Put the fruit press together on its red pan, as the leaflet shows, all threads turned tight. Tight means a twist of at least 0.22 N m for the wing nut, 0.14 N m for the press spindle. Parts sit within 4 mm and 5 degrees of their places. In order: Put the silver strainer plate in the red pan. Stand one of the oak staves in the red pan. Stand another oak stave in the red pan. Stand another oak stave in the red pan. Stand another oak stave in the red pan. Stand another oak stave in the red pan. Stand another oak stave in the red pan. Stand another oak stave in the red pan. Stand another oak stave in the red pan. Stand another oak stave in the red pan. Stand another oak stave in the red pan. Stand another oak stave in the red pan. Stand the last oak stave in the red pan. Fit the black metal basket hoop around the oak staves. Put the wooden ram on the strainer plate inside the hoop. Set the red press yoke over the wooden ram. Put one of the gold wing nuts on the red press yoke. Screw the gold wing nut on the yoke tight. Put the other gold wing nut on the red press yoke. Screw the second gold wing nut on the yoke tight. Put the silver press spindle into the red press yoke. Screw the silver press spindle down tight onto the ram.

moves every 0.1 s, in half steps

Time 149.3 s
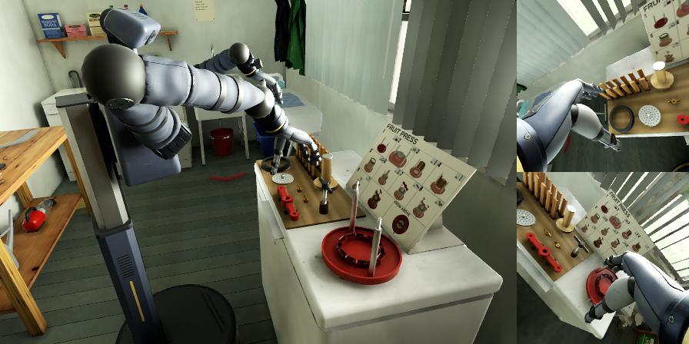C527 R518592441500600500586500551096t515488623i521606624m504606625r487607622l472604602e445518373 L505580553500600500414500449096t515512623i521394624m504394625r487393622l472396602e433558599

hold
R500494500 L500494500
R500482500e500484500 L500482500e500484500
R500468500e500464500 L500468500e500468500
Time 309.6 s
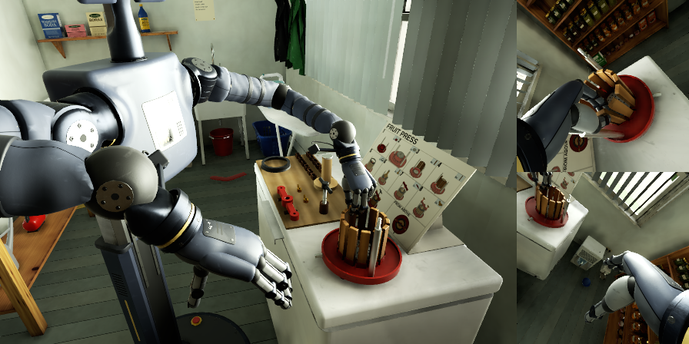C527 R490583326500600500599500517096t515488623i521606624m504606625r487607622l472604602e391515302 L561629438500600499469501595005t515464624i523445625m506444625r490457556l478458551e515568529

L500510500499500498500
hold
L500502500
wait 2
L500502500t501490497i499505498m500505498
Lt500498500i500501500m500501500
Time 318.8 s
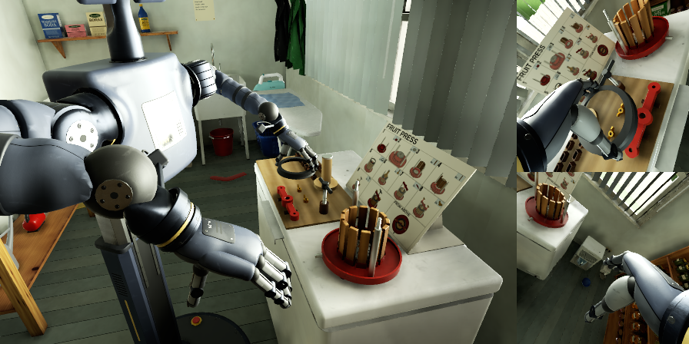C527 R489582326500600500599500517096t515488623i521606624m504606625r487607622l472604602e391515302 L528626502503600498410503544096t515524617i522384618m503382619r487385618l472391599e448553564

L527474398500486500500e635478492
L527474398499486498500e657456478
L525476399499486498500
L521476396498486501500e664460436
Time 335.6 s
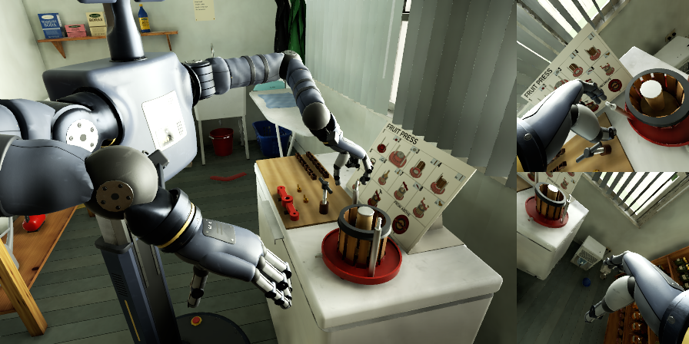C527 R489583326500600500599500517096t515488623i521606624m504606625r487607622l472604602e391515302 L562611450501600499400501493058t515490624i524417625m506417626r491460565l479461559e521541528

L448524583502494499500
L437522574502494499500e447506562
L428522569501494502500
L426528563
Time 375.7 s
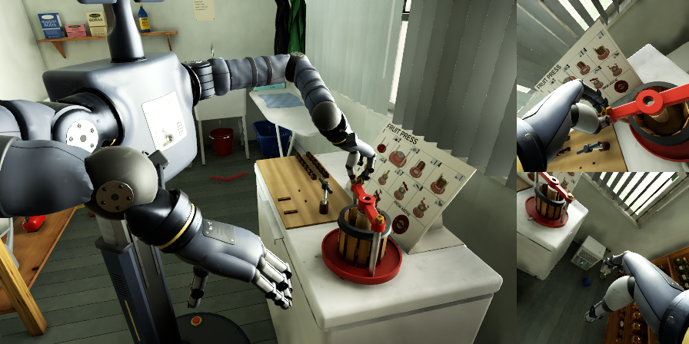C527 R490583326500600500599500517096t515488623i521606624m504606625r487607622l472604602e391515302 L566608446500600504403501475008t515466624i524445625m505442625r490457556l478458551e527541516

L500500500500514500500t500501500i500499500m501499500
L500500500500518500500t500502500i500498500m500498500
L500500500500516500500t500503500i500497500m500497500
L503500501498510501500t500504500i500496500m500496500
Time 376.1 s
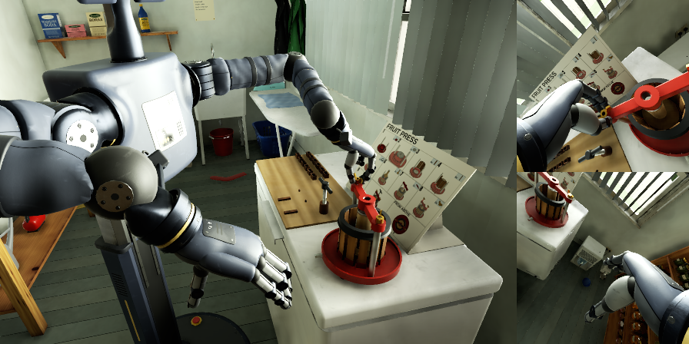C527 R489583326500600500599500517096t515488623i521606624m504606625r487607622l472604602e391515302 L566608446500600504401500486013t515469625i524442625m506439625r490457556l478458551e526541519

L506500504496504499500t500511500i500486500m500488500r500502504l500501501
L507498508496500499500t500515500i500482500m500484500r500501504l501502505
L508498510496498499500t500511500m500488500r500502507l500501504
L511498520i500492500l500501503
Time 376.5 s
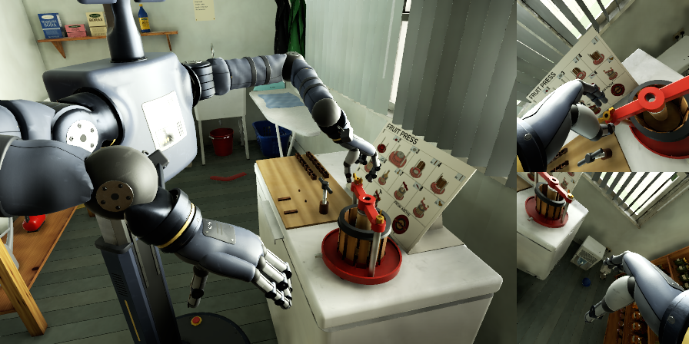C527 R490583326500600500599500517096t515488623i521606624m504606625r487607622l472604602e391515302 L567608448500600500401500487044t515483625i524424625m506424625r490459561l478460555e525542521

L515500526498500501500r500500504l500500502
L526500527498500501500r500500502e489494517
L537500523r500500502l500500502e496492506
L545498502t499499500
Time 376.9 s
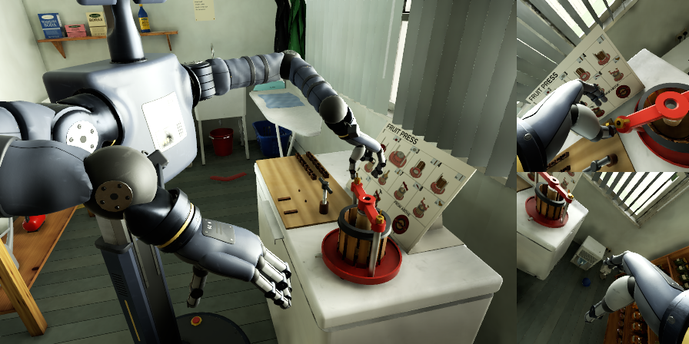C527 R489583326500600500599500517096t515488623i521606624m504606625r487607622l472604602e391516302 L574608453500600500401500487050t516488625i524423625m506423625r490459565l478460557e523541525

L543500477t498496499r500500502l500500502
L526500457t499494499
L502500451l501500501
L477500457t504495500l501501501
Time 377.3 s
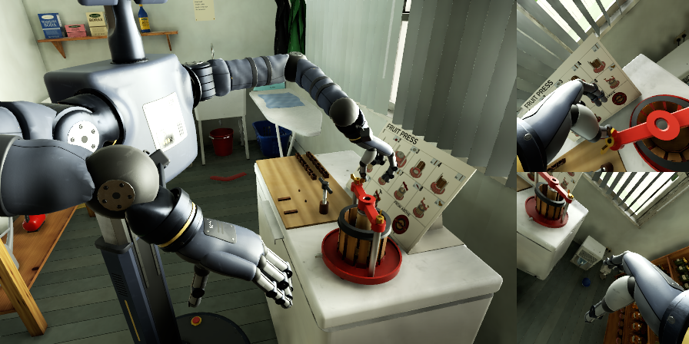C527 R490582326500600500599500517096t515488623i521606624m504606625r487607622l472604602e391516302 L578608445500600500401500487044t511482624i524423625m506423625r490459566l478460559e526541518

L456500471t506497500
L447502495t506501501
L452502521t504504501e487496530
L472502543t501505501e480494541
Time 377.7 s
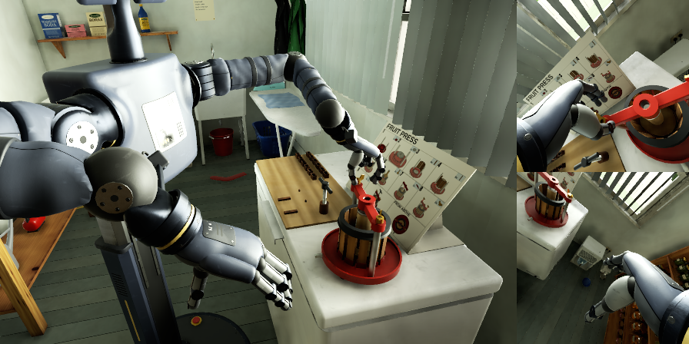C527 R490583325500600500599500517096t515488623i521606624m504606625r487607622l472604602e391516302 L569608444500600500401500487041t518479624i524423625m506423625r490459566l479461560e526541519

L497502552t499505500e478498541
L521502544t497504500e482500534
L539502529t495503500e492498513
L548500505t495500500
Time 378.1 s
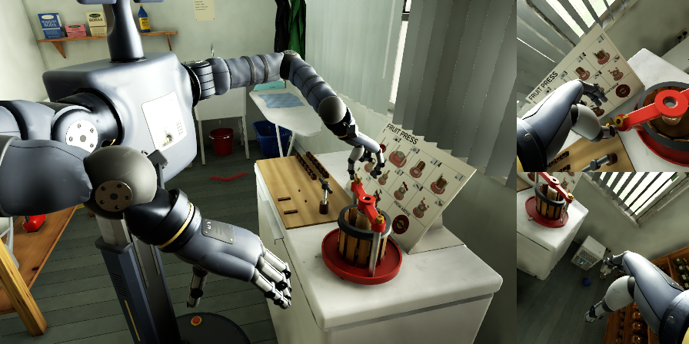C527 R489583326500600500599500517096t515488623i521606624m504606625r487607622l472604602e391515302 L573608453500600500401500487050t517488625i524423625m506423625r490459566l479461560e522541525

L546500480t495497500
L529500461t497495500
L509500451t501494500
L482500453t504494500
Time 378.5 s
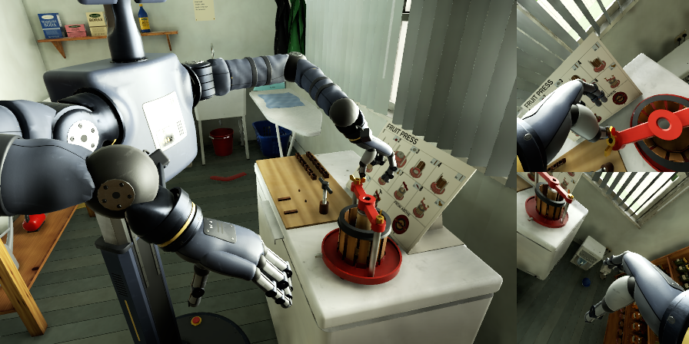C527 R490582326500600500599500517096t515488623i521606624m504606625r487607622l472604602e391515302 L578608445500600500401500487046t509484624i524423625m506423625r490459566l479461560e526541518

L461500465t507496500
L450500490t507499500
L450500515t506503501e489494523
L467502539t503505501
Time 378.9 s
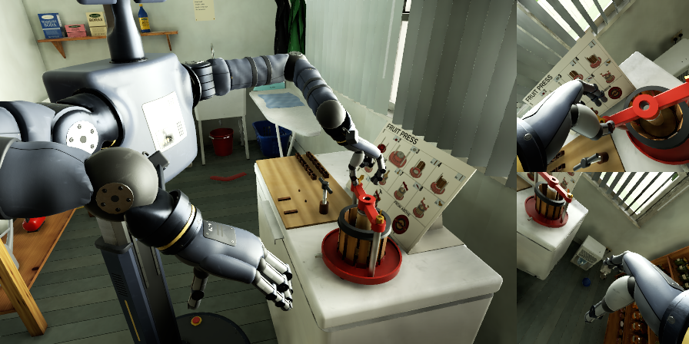C527 R490583325500600500599500517096t515488623i521606624m504606625r487607622l472604602e391515302 L568608444500600500401500487041t518479624i524423625m506423625r490459566l479461560e526541518

L490502550t500506501
L516502547t498505500
L536500532t496504500
L549500507t495501499
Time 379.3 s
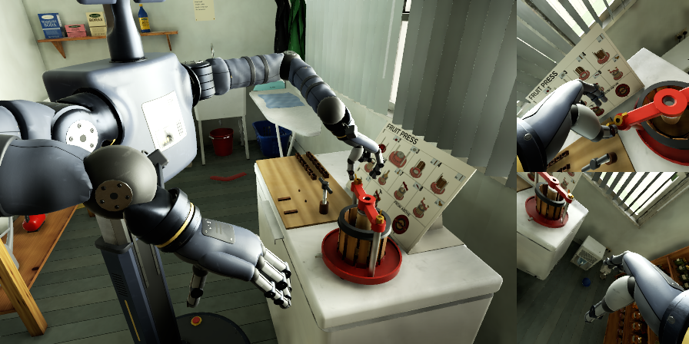C527 R489582326500600500599500517096t515488623i521606624m504606625r487607622l472604602e391515302 L571608453500600499401500487049t519487625i524423625m506423625r490459566l479461560e522541525

L549500483t495498499
L532500464t496494499
L511500452t500492500e520494459
L486500452t504493501
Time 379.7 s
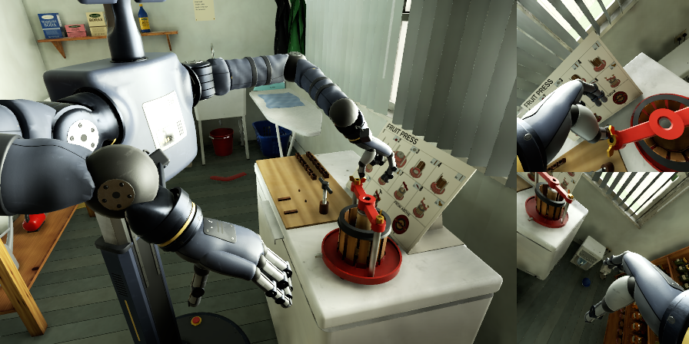C527 R490582326500600500599500517096t515488623i521606624m504606625r487607622l472604602e391515302 L578609447500600500401500487047t509485623i524423625m506423625r490459566l479461560e526541518

L464498462t507496501
L450500483t508499501
L450502509t507504501
L465502535t504505500
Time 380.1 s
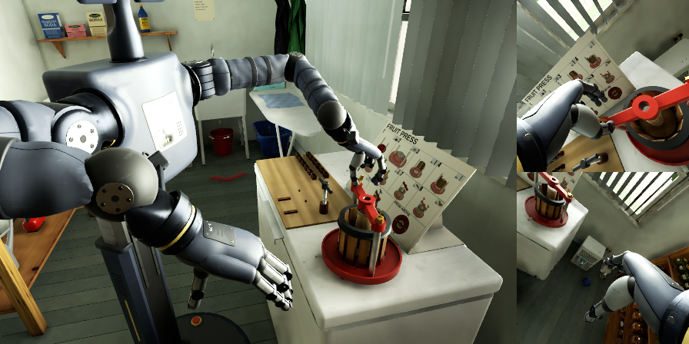C527 R490583325500600500599500517096t515488623i521606624m504606625r487607622l472604602e391515302 L569608444500600500401500487041t518479624i524423625m506423625r490459566l479461560e526541518

L485500549t501505500
L512500549t498505500
L533502535t496504500e487492519
L546500512t494502500
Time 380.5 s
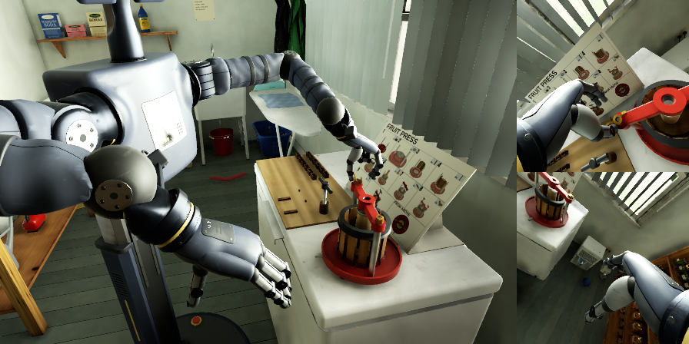C527 R489582326500600500599500517096t515488623i521606624m504606625r487607622l472604602e391515302 L572609453500600499401500487050t519488624i524423625m506423625r490459566l479461560e522541525

L551498487t494498500
L536500464t496495500
L515500452t499493500
L488500453t504493500
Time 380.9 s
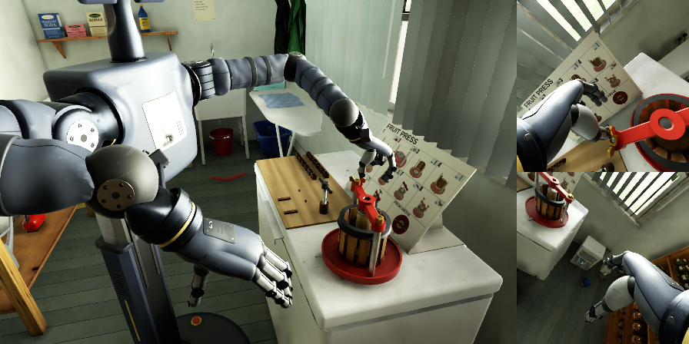C527 R490582326500600500599500517096t515488623i521606624m504606625r487607622l472604602e391515302 L578609446500600500401500487047t509485624i524423625m506423625r490459566l479461560e526541518

L466500461t506495500
L451500481t507498500
L448502503t507503501e492496513
L462502530t504505501e484496535
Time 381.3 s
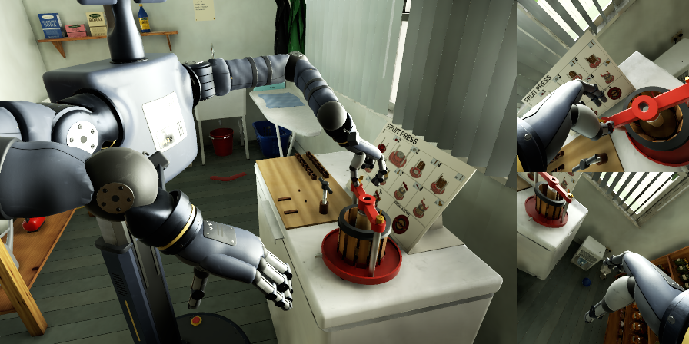C527 R490583325500600500599500517096t515488623i521606624m504606625r487607622l472604602e391515302 L570609443500600500401500487040t517478624i524423625m506423625r490459566l479461560e526541517

L480500547t501505501e478498541
L502502544t498505500e482498534
L514502529t496504500
L510498509t495503500
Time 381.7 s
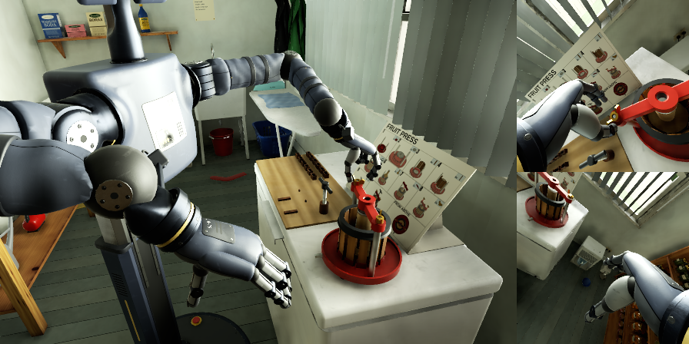C527 R489582326500600500599500517096t515488623i521606624m504606625r487607622l472604602e391516302 L569609451500600499401500487048t519486625i524423625m506423625r490459566l479461560e523541524

L496496493t495500500
L483494482t495499500
L476494479t498498500
L483496487t500498500
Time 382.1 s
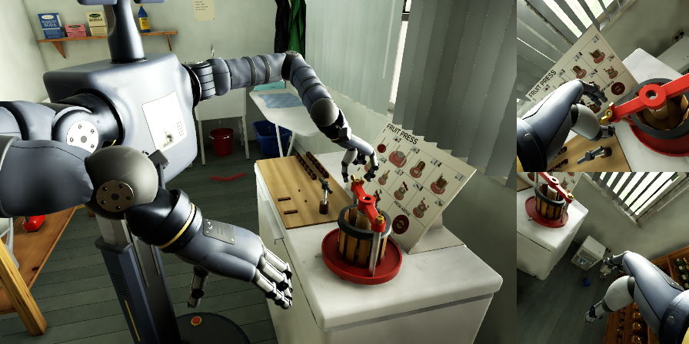C527 R490583326500600500599500517096t515488623i521606624m504606625r487607622l472604602e391516302 L566608448500600500401500487047t514485625i524423625m506423625r490459566l479461560e524541523

hold
L499500498
hold
L500500500500502500500t500495500i500504500m500504500
L500500500500516500500t500489500i500511500m500511500
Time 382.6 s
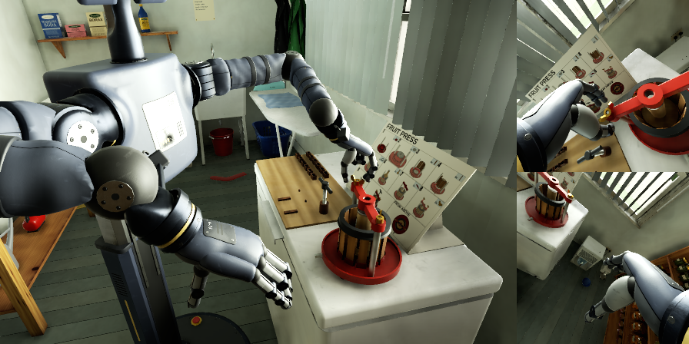C527 R490583326500600500599500517096t515488623i521606624m504606625r487607622l472604602e391516302 L565608448500600500401500489042t515482625i524425625m506425625r490459566l479461560e524541522

L500500500500530500500t501490499i500504500m500504499r500500499l500500499
L503500501500536500500t500498500i500501500m500502500l500499500
L503498501500536500500t500498499i500501500m500501500
L501500502498536501500t501486496i499509498m500509498r500500498l500500499e482492527
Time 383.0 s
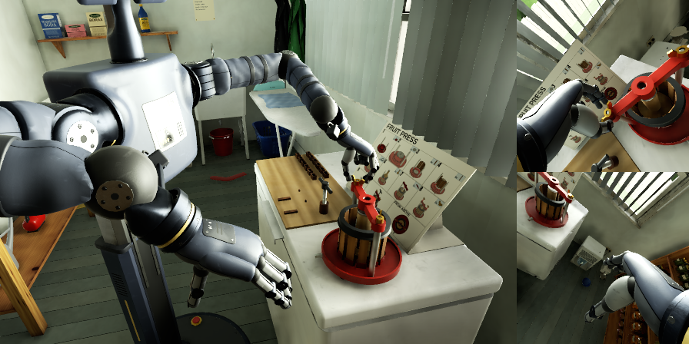C527 R489583326500600500599500517096t515488623i521606624m504606625r487607622l472604602e391516302 L566608448500600500401500513031t515476624i524429625m506430625r490459566l479461559e521541528

L500500500498536501500t500498500i500502500m500503500r500500501l500501500
L502498499500536500500t500495499i500502499m500502499r499500500
L502498499500536500500t500492498i500504499m500503499r500500497l500499498
L502500499500542500500t499495499i500502500m500501500r500500497l501499497
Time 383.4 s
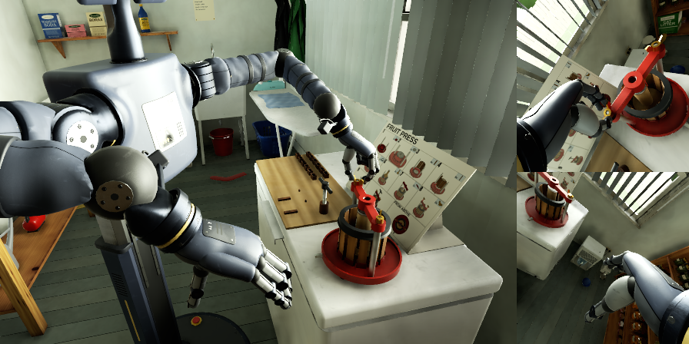C527 R489583326500600500599500517096t515488623i521606624m504606625r487607622l472604602e391516302 L566608448499600500408499540020t516469623i523433624m506435624r490460565l478461559e518540532

L502500499500550500500i500503500m500501500r500500497
L502500499500554500500i500503500m500501500r500500497l501499498
L502500499500554500500t499496500i500504500l500500498e492490509
L502500499500554500500t498500500i500502500m500500501r500500497l500500498
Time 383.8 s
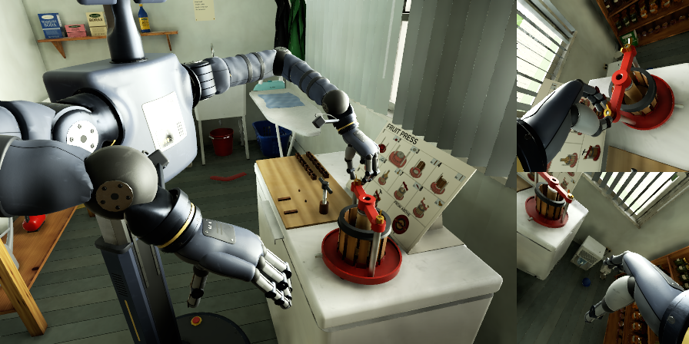C527 R489582326500600500599500517096t515488623i521606624m504606625r487607622l472604602e391516302 L566608447499600500434499575018t517468624i524434625m506437624r490460561l479460555e516539535

L501502497500554500500i500501500r500499498l500500498
L501502497500554500500t497501500
L501502497500554500500t496499500m500499500r500499500
L501502497500556500500l500500501
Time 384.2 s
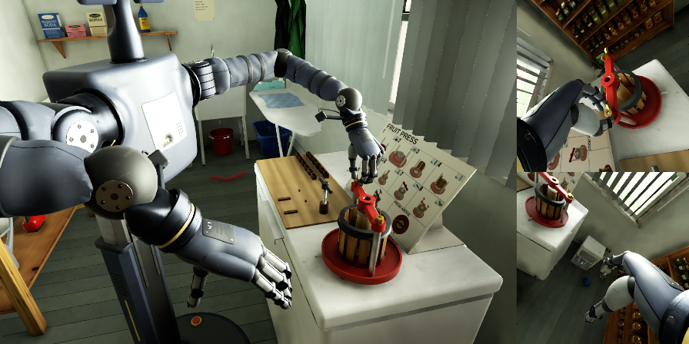C527 R489583326500600500599500517096t515488623i521606624m504606625r487607622l472604602e391516302 L567608447499600501464499593021t519470624i523433625m506436625r490459559l479460553e517540533

L499502498500556500500t496499500r500500502
L499502498498556501500l500500502
L499502498500556500500t495500500r500500502l501500502e518510473
L497502497500556500500r500500502l501501502
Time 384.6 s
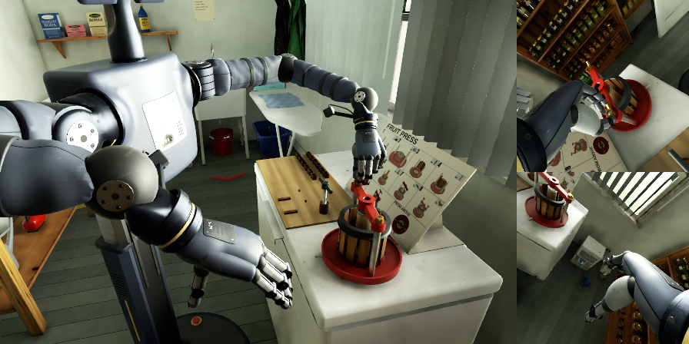C527 R490582326500600500599500517096t515488623i521606624m504606625r487607622l472604602e391515302 L567608446500600500509500600022t523471624i522433625m506435625r490459561l479460556e520544528

L497502497500556500500t492500500m500499501r500501502l500501502
L495502498500556500500i502501500r500501502
L496502499500558500500t490500500l500500501
L496502499500558500500e525502449
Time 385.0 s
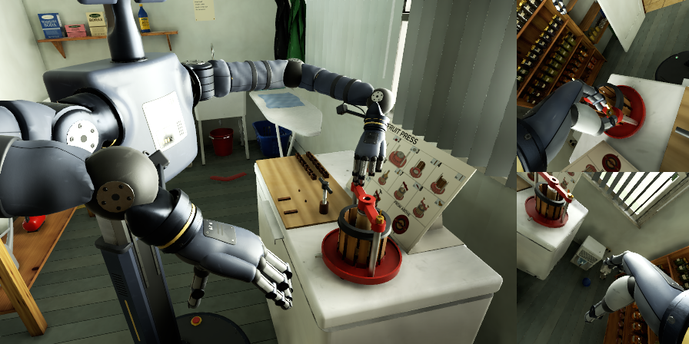C527 R490583326500600500599500517096t515488623i521606624m504606625r487607622l472604602e391515302 L567608445500600500548500588023t527472624i521433626m506434626r490460563l479461557e525546520

L494502500502554499500r500500501l501500501
L498500501500494500500
Ll500500501
hold
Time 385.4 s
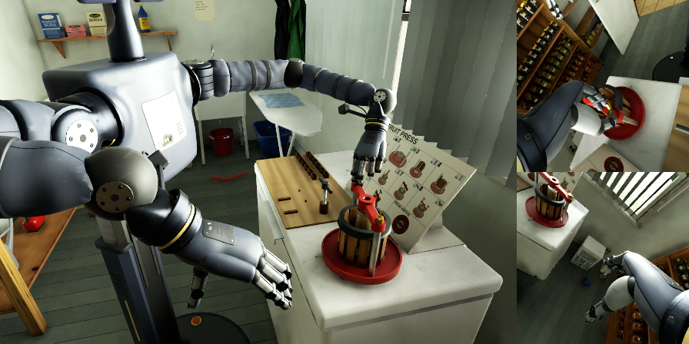C527 R489583326500600500599500517096t515488623i521606624m504606625r487607622l472604602e391515302 L567607445500600499549501587024t526473625i522433626m506434626r490460564l479461558e526546518

hold
L500500500
L498498501500500500500t493500500i501501500
L498498501500490500500t492502500i501499500m500498500r500500501
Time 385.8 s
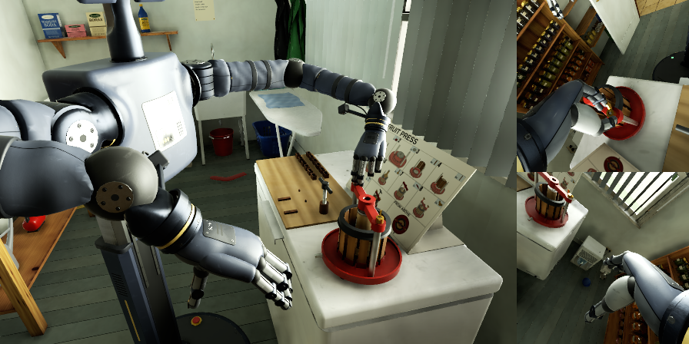C527 R490583325500600500599500517096t515488623i521606624m504606625r487607622l472604602e391515302 L567607445500600500547501588024t526473625i522434626m506434626r490460564l479461559e526546518

L501494502500480500500t492504500i502496500m500495500l500500501
L501490502500490500500t492506500i501493500m500493500r500500501
L500486500500504500500t491506500i501494500
L499482498500498500500t490505500i501496500
